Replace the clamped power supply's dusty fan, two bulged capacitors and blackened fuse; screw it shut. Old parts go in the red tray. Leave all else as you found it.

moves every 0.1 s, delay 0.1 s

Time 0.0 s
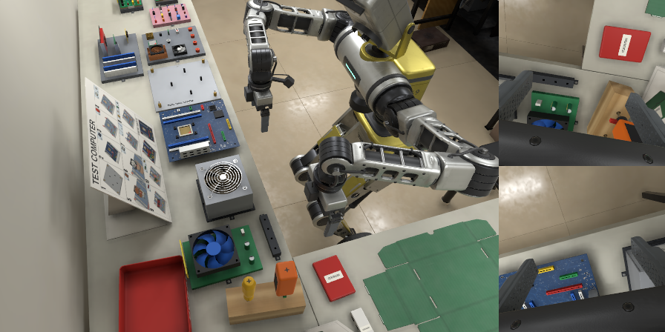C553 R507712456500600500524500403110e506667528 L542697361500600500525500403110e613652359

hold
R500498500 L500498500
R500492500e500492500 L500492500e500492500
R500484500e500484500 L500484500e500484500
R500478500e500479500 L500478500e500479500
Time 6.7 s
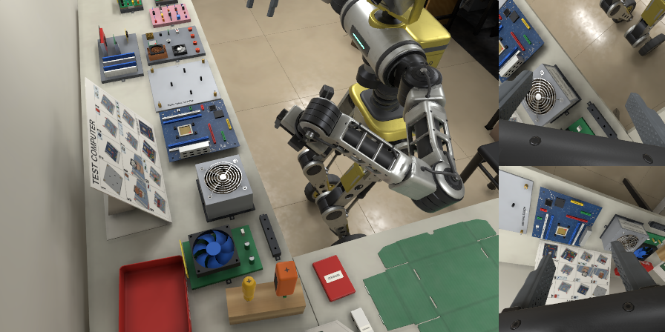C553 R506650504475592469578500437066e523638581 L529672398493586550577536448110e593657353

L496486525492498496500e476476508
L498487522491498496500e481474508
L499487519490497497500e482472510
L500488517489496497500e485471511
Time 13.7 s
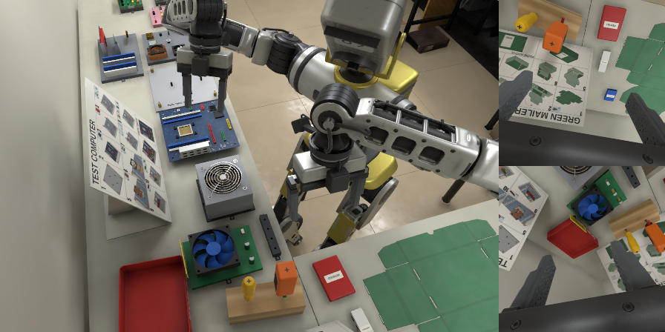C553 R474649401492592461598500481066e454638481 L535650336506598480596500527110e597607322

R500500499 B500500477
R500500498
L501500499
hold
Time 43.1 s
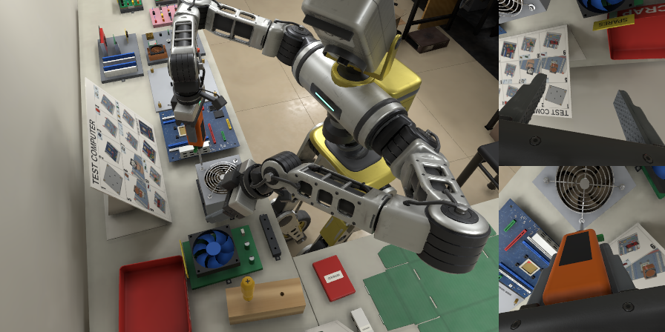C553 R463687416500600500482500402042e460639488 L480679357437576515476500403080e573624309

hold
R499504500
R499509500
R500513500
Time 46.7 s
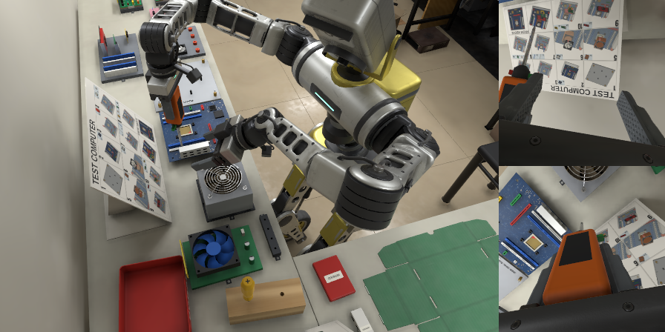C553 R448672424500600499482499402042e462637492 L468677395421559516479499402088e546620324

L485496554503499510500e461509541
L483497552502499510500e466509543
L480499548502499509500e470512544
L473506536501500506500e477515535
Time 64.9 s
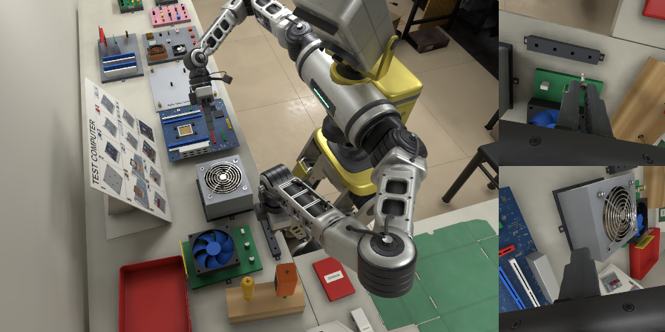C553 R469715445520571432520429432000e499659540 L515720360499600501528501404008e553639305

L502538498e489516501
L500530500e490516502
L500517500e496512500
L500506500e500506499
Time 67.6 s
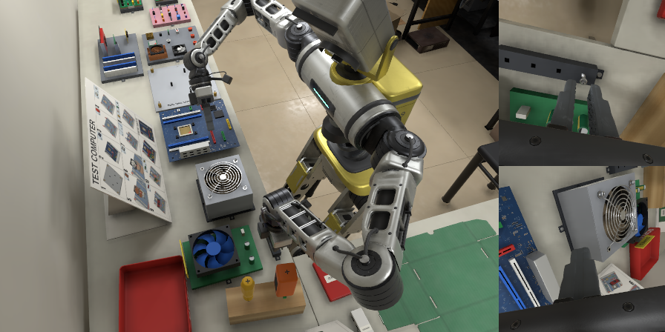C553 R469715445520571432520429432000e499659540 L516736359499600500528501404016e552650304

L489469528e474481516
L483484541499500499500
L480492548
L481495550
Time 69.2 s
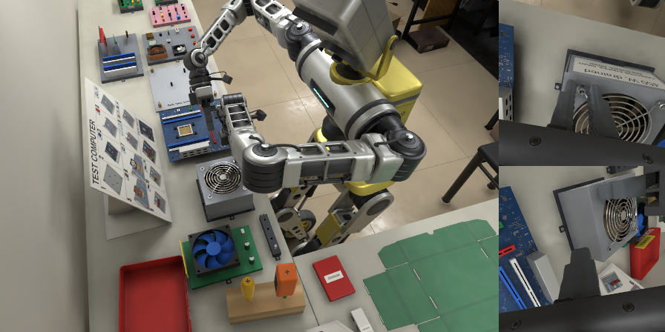C553 R469715446520571432520429432000e499659540 L489725424500600499528499404016e507648358

hold
L500500499501500500484
hold
hold
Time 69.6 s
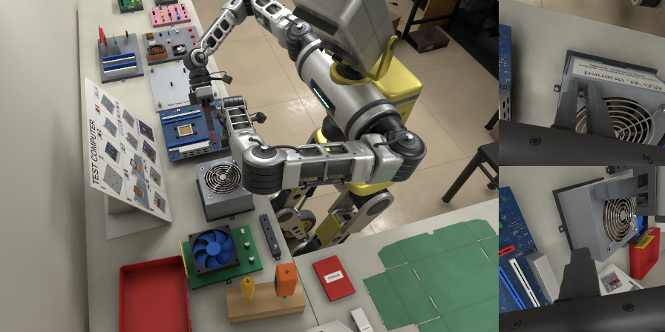C553 R469715445520571432520429432000e499659540 L489726424500600500528500404008e507649358

hold
hold
hold
L500495500
L500487500
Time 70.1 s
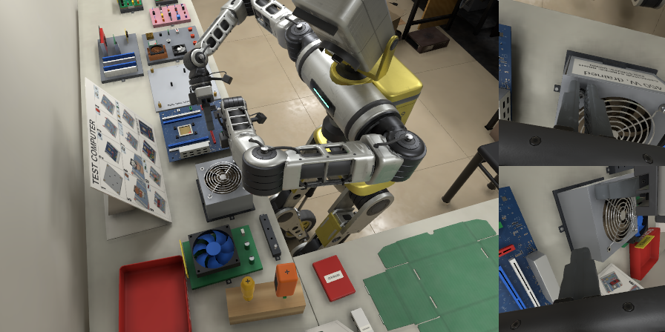C553 R469715445520571432520429432000e499659540 L489726424500600500528500404008e507649358

L500476500
L501469497
L508475483
L515487468
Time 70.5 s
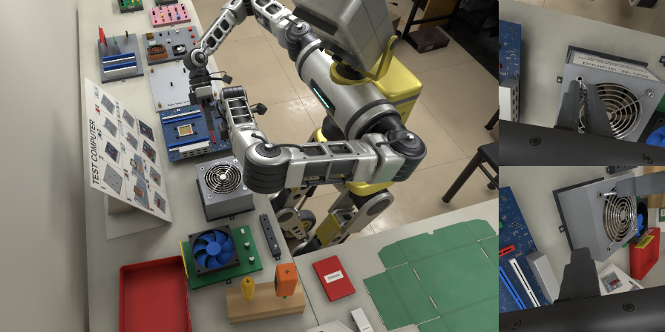C553 R469715446520571432520429432000e499659540 L490715423500600500528500404008e508644356

L519496458e516490460
L521500454
L522501453
L522502453
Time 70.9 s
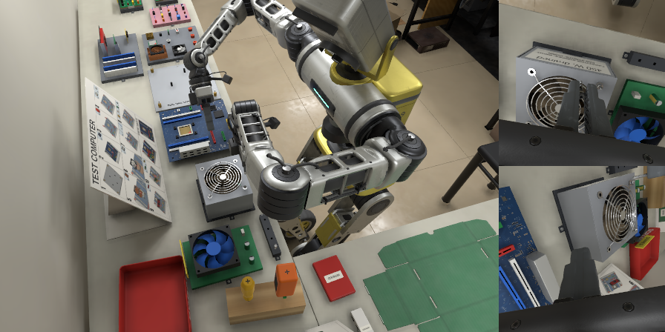C553 R469715445520571432520429432000e499659540 L498713405500600501528501404008e515640339

L521501454
L521501454e535497460
L521502453
L521503454
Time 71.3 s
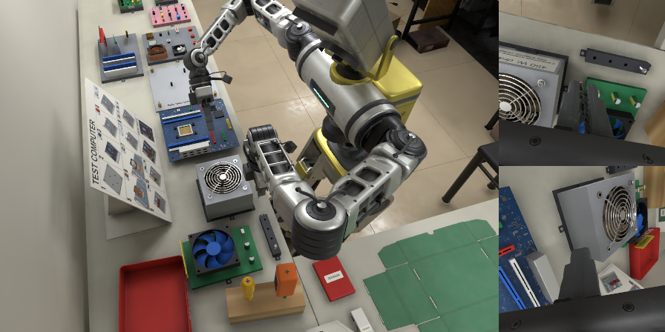C553 R469715445520571432520429432000e499659540 L507714387500600501528501404008e529640321

L519511459
L515521466
L510532479
L504538491499500500500e500519497
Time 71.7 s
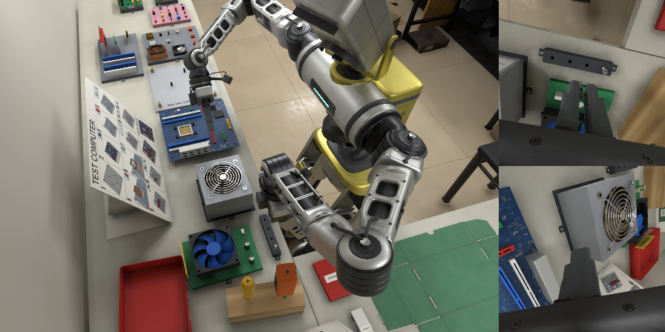C553 R469715445520571432520429432000e499659540 L515719370500600501528501404008e546644307

L501536498e492516502
L500529500e492513503
L500516500
L500505500
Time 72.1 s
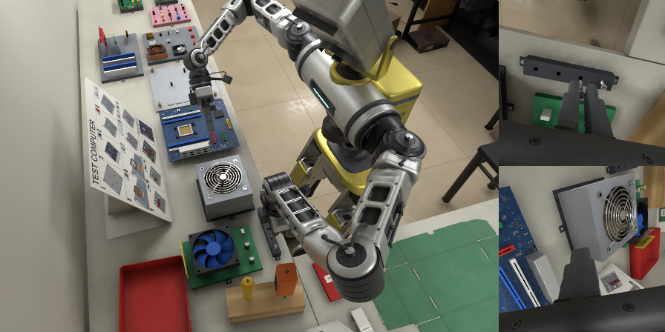C553 R469715445520571432520429432000e499659540 L517735367500600500528500404008e545651307

hold
hold
L500502500498500500500
L499504501497500500500
L499506501
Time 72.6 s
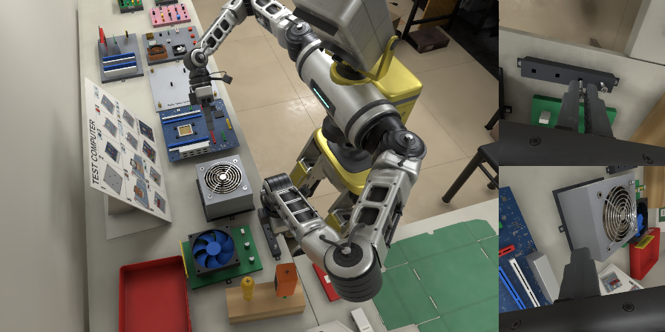C553 R469715445520571432520429432000e499659540 L516736367500600498528498404008e544652308

L500509500
L501512500
L501512500
L500508500
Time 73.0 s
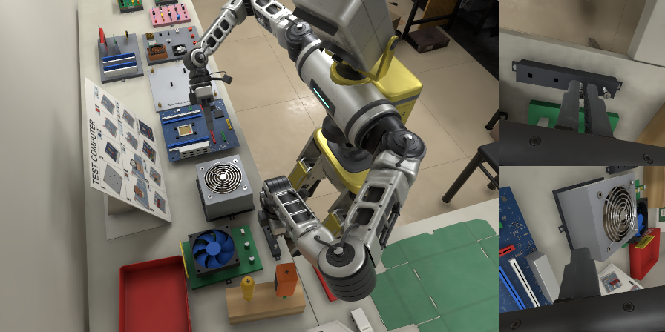C553 R469715445520571432520429432000e499659540 L516739367500600497528497404008e542654309

hold
L500500500
hold
L500500500500500500510
L500500500500500500508
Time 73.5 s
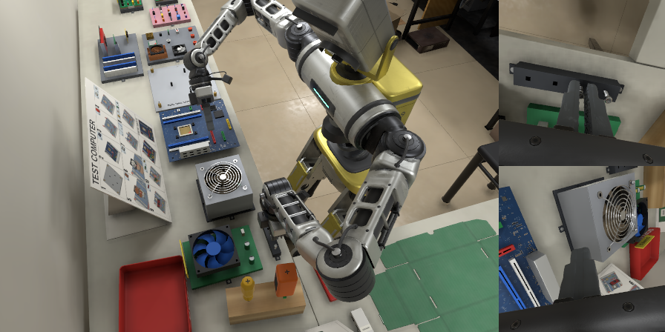C553 R469715445520571432520429432000e499659540 L516741367500600497528497404008e542656309

hold
hold
hold
hold
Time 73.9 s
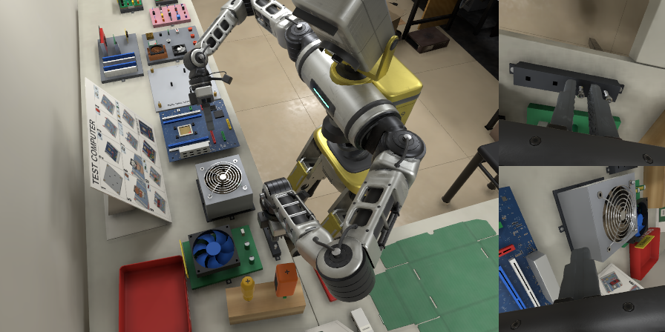C553 R469715445520571432520429432000e499659540 L516741367500600497528497404016e542656309

hold
hold
L500498500
L500489500
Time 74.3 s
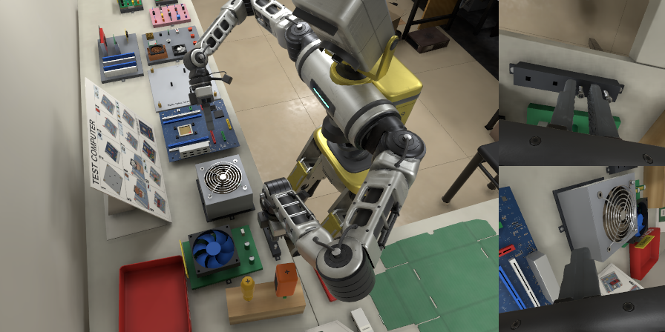C553 R469715445520571432520429432000e499659540 L516741367500600497528497404016e542656309

L499478500
L497465502501500500500
L492459504502500500500
L479466511502500500500e491479508
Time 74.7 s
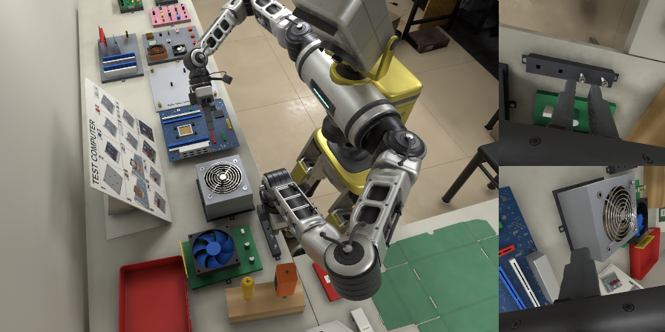C553 R469715445520571432520429432000e499659540 L515730368500600498528498404016e544651308

L465479518
L457489522
L456494523
L456495523
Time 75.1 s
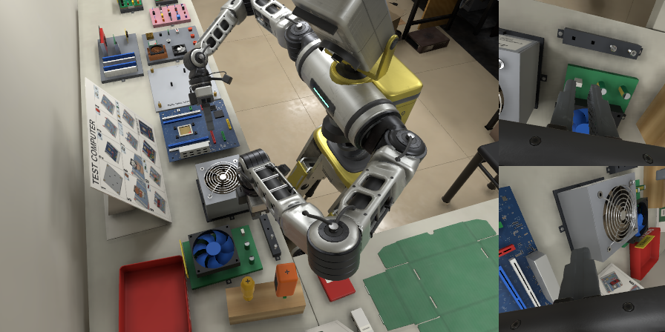C553 R469715446520571432520429432000e499659540 L500721375500600499528499404016e535645314

L455495522
L455495522e473501531
L456497522e475502532
L460503520e478505531
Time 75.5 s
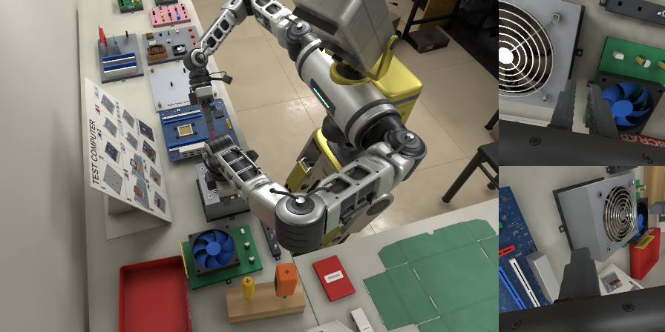C553 R469715445520571432520429432000e499659540 L481719385501600499528499404016e522645326

L467510517
L480516509
L493518503
L500512499
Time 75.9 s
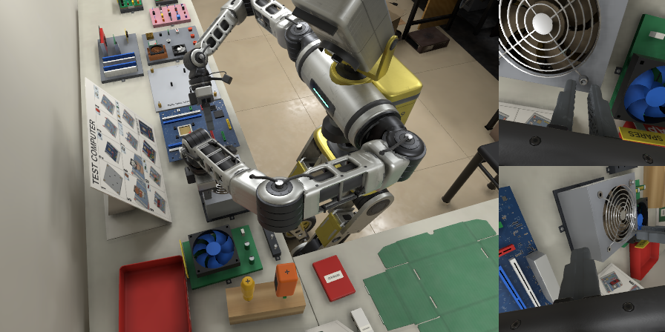C553 R469715446520571432520429432000e499659540 L469723391501600500528499404016e514649338

hold
L500501500
L500501500501500500484
hold
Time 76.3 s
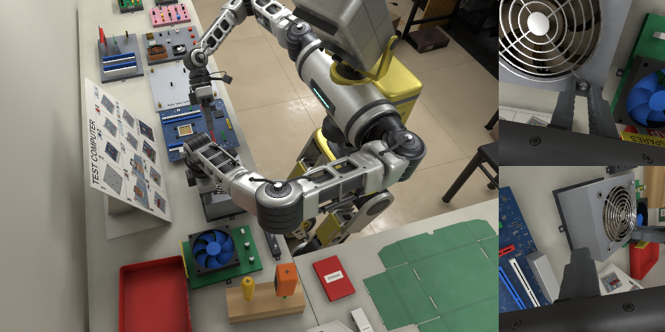C553 R469715445520571432520429432000e499659540 L469726391500600500528500404016e514651338

L500499499500500500500
hold
hold
hold
L500495500
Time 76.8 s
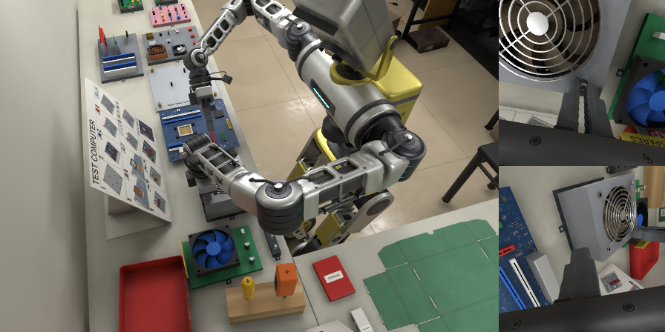C553 R469715445520571432520429432000e499659540 L469726390500600500528500404008e514651338

L500488500
L500476500
L503469499
L518475493
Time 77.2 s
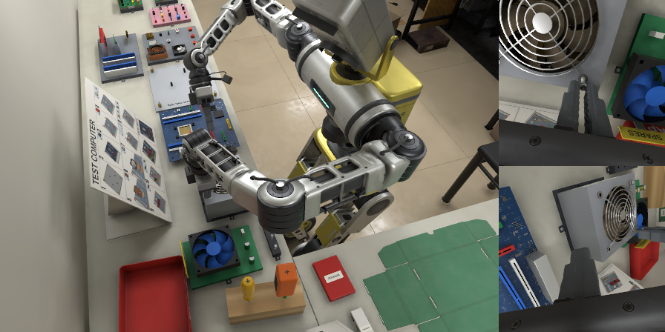C553 R469715445520571432520429432000e499659540 L469720391500600500528500404008e515648337

L535487486e518485475
L546496481
L550501479
L551503479
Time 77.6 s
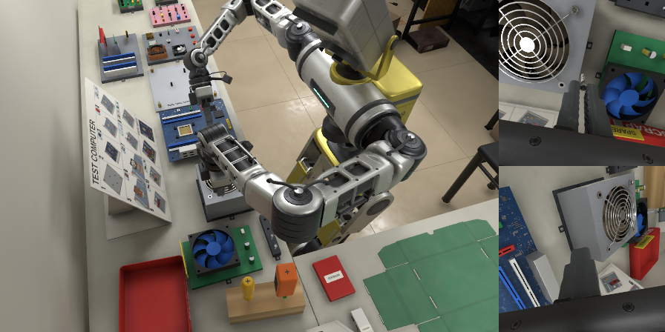C553 R469715445520571432520429432000e499659540 L482713386500600500528500404008e522642327

L551503480
L548509481
L542518483e524505480
L527531489
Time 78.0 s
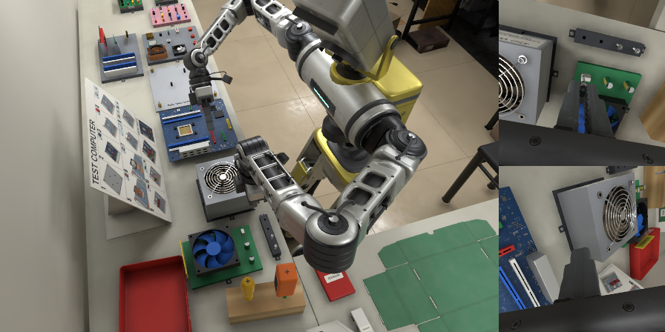C553 R469715445520571432520429432000e499659540 L504715377499600500528500404008e535642315

L513539495
L504539498
L501532500
L500518500
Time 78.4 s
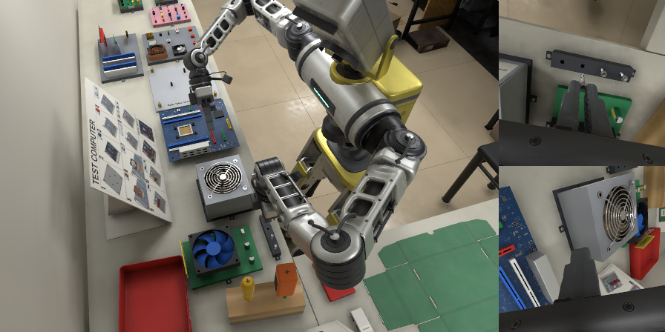C553 R469715445520571432520429432000e499659540 L511730374500600500528500404008e537650312

L500506500
hold
hold
L500502500
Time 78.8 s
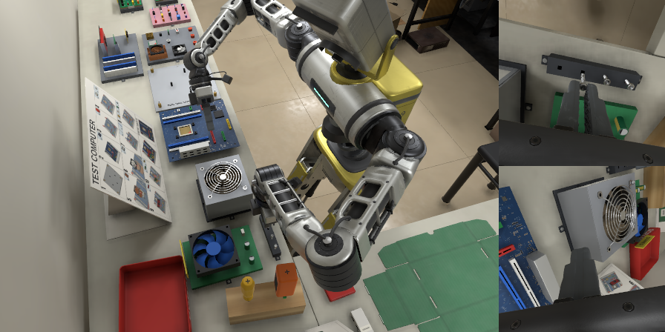C553 R469715445520571432520429432000e499659540 L511735374500600500528500404008e536653312

L501503500
L501503501499500499500
hold
L500504500
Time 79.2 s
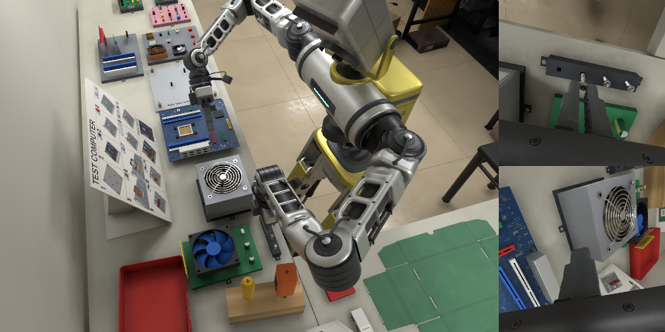C553 R469715445520571432520429432000e499659540 L512736374501600500528499404008e536653313

L500507499
L500506500
hold
hold
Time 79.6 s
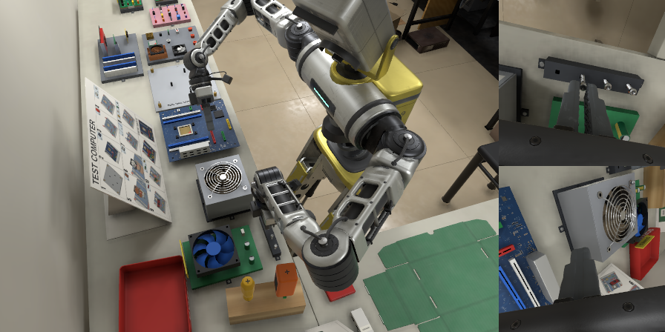C553 R469715445520571432520429432000e499659540 L512738374501600499528499404008e535655313

hold
L500505500
L500510500e498503501
L500509500
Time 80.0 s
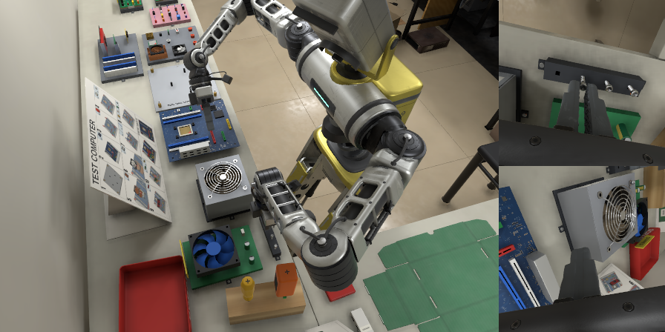C553 R469715445520571432520429432000e499659540 L512739374501600499528499404008e535655313

hold
hold
hold
L500500500500500500510
L500500500500500500508
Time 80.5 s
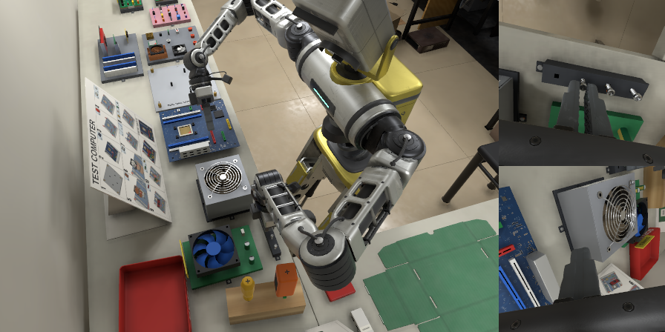C553 R469715445520571432520429432000e499659540 L512741374501600499528499404008e534656314

hold
hold
hold
hold
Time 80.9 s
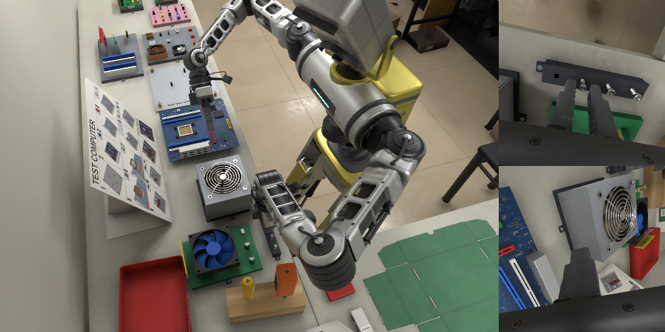C553 R469715445520571432520429432000e499659540 L512741374501600499528499404016e534656314

hold
hold
L500498500
L500489500
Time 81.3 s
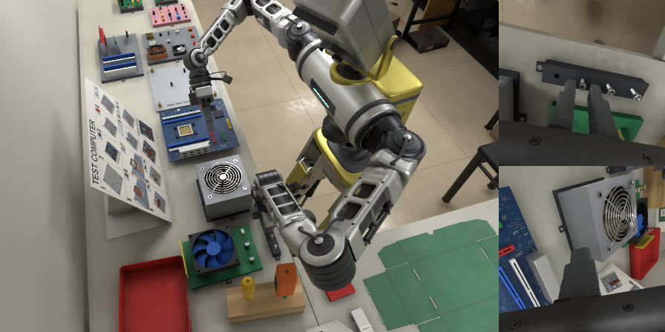C553 R469715445520571432520429432000e499659540 L512741374501600499528499404016e534656314

L500478500
L499465501
L496457505501500501500
L489463517e491477510
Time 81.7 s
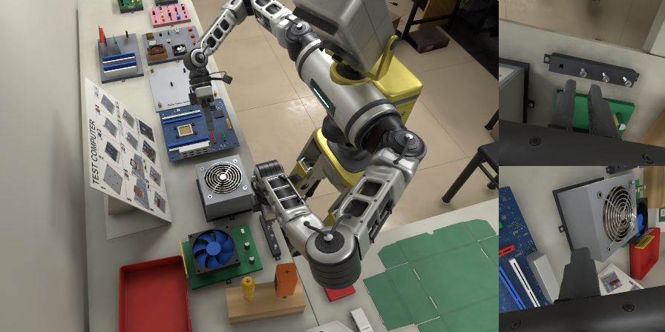C553 R469715445520571432520429432000e499659540 L511729375501600499528499404016e536651313

L483474530
L478485539
L476493541
L478502539
